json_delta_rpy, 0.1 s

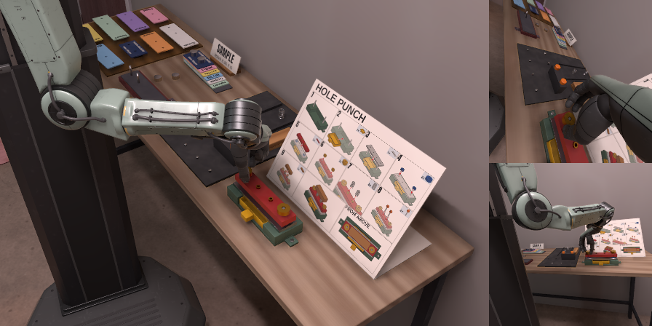R 183 387 74, 0 -1 -100, -81 58 -1, 37, tips 13 30 147, 31 86 150, 8 87 150, -13 48 80. Base. Camera 1073 6 921, -70 30 -65, 39 92 0

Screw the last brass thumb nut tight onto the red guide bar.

{"arm": {"position": {"x": 0.1, "y": -1.3, "z": -0.2}, "grip": 0.23, "thumb": {"thumb_x": -1.1, "thumb_y": -0.7, "thumb_z": -0.6}}}
